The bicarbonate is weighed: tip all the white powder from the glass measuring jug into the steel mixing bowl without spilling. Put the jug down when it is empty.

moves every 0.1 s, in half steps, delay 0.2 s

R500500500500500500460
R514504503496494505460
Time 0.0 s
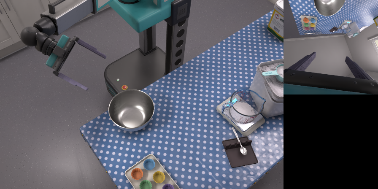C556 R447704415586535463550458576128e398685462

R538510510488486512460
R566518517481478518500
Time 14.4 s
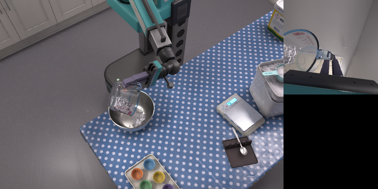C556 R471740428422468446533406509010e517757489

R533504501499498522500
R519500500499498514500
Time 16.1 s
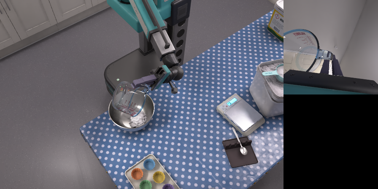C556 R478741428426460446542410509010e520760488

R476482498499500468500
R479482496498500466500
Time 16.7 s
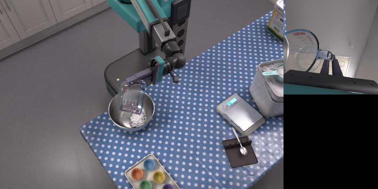C556 R471737427417492445504400509010e519738488

R514500489498498466500
R523502488499498463500
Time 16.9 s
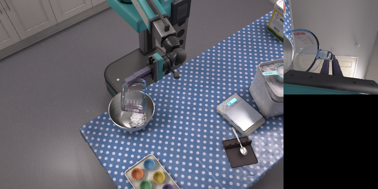C556 R471737427417503445491401509010e520731488

R531506489499498463500
R538510489499498463500
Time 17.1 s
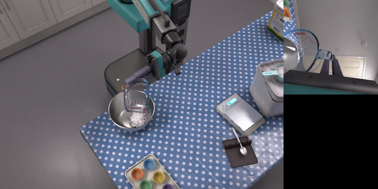C556 R473737425418514444478403508010e521725487

R547514488499498463500
R556516488498498462500
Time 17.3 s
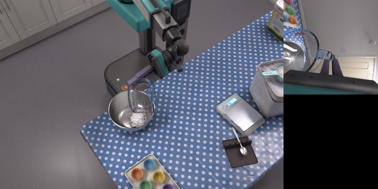C556 R477739424421525444464407508010e522720486

R563520488500498461500
R569524487500496461500
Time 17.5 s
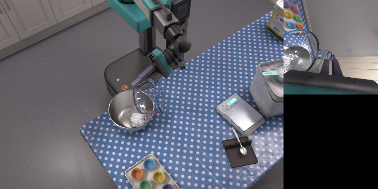C556 R482741423426536443452413507010e524716485

R574528488501496462500
R581532491501498462500
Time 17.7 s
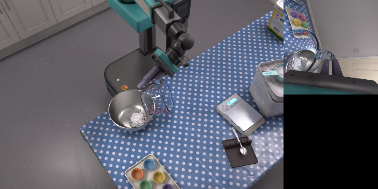C556 R489743421432546443440420506010e526712484

R586536493501498460500
R594538493501496460500
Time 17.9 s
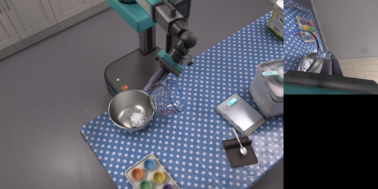C556 R497747420440555442430429505010e529710483

R596542494501496460500
R600544496501496460500
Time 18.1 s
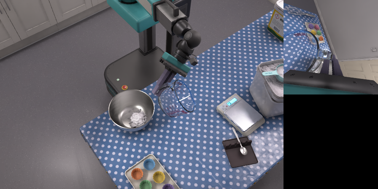C556 R507751419449564442421439504010e532709482

R602548500502498457500
R605550500502498457500
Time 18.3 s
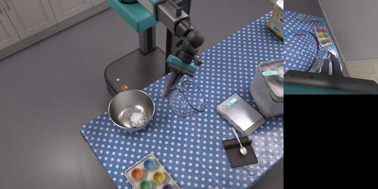C556 R517756419458570442413450502010e535710481

R603552501503498459500
R604556503503496459500
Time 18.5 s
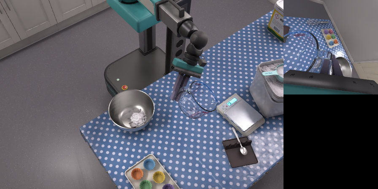C556 R528762419469576443407464501010e538711480

R604558506502496457500
R603560508502498457500
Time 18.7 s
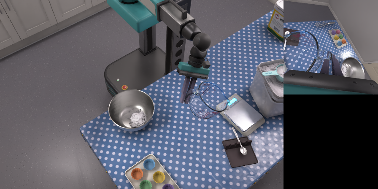C556 R539768419480580444403476500010e541714480

R601560509503498459500
R599562510504498460500
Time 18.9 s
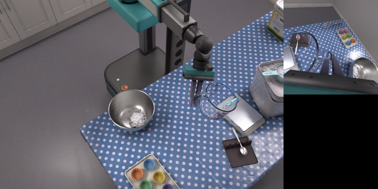C556 R550775419492583444401490499011e543719480

R596560513503498466500
R591558516502498473500
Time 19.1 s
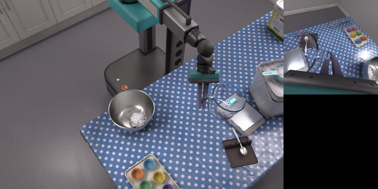C556 R561782420504584446400503498011e545724480

R581552515502498480500
R567548514
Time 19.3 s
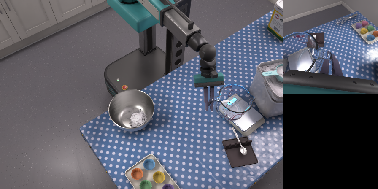C556 R571789422512584446401513498011e550731480

R548544513
R533538513
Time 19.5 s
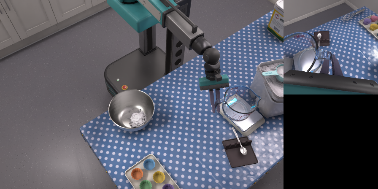C556 R579795423516583447402517497011e555736481

R520534509
R512528504
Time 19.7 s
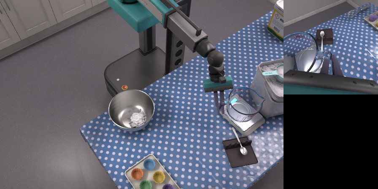C556 R583800424516583447402517497011e558740481

R507522503
R503516505
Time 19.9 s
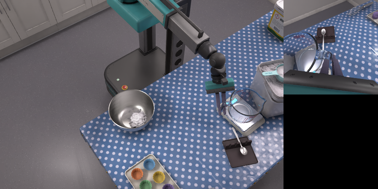C556 R585804425516583447402517497011e559743482

R500506504
hold
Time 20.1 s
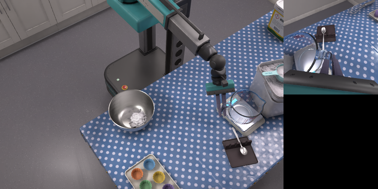C556 R586807425517583447402518497011e559745482

R498498501
hold
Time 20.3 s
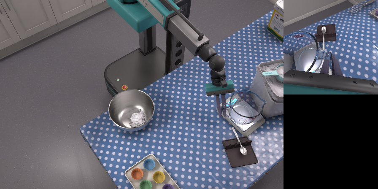C556 R586807425517583447402519497011e559746482

R500502500502502499520
hold
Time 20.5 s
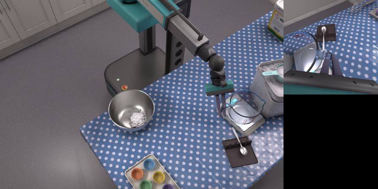C556 R586807425517583447402519497010e559746482

hold
hold
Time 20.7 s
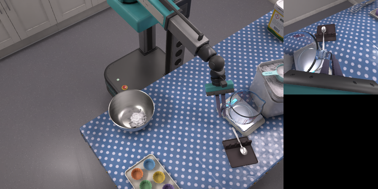C556 R586807425517583447402518497010e559746482

hold
hold
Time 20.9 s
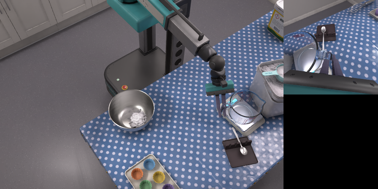C556 R586808425517583447402518498030e559746482

R498496501
R496480512
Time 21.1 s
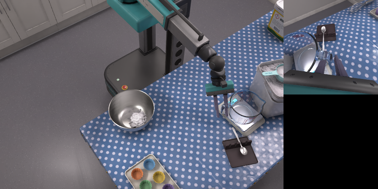C556 R586808425517583447402519498030e559746482

R489458525
R486438539
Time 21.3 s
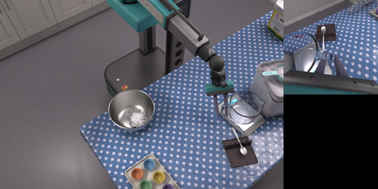C556 R586807426517583447402519498030e559744483

R486426546
R486416550
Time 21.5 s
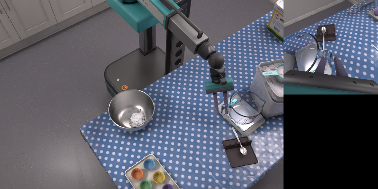C556 R585802429517583447402519498030e557739487

R483412550500500500540
R484414544500500500540
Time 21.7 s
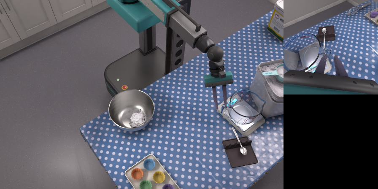C556 R583793434517583447402519498030e555731492

R486418539500500500540
R491430528500500500540
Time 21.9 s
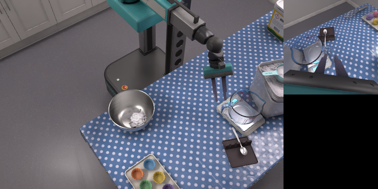C556 R581784439517583447402519498030e553724497

R493446520500500500532
R496472509
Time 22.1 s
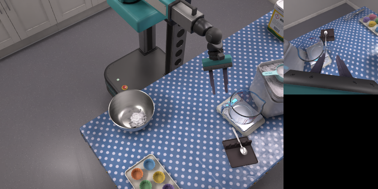C556 R580775443518583447402519498068e552717500

R499492503
hold
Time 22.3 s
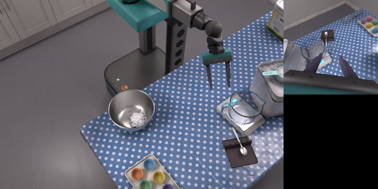C556 R579770445518583447402519498070e551714501

hold
hold
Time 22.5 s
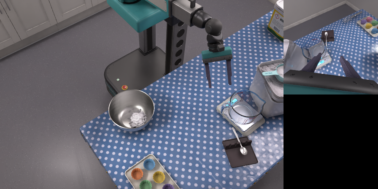C556 R579770445517583447402519498089e551714501

hold
hold
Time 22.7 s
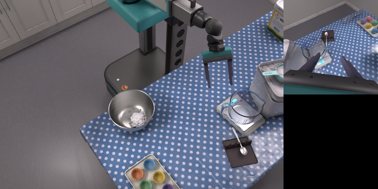C556 R579770445517583447402519498089e551714501

hold
hold
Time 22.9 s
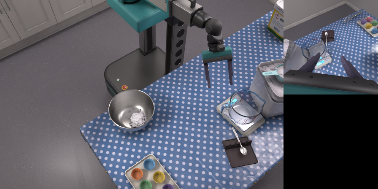C556 R579770445517583447402519498089e551714501

hold
hold
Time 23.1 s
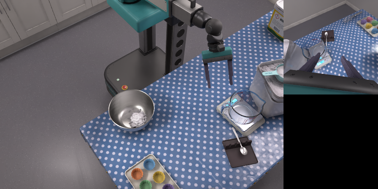C556 R579770445517583447402519498089e551714501

hold
hold
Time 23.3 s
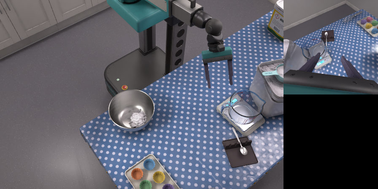C556 R579770445517583447402519498089e551714501

done
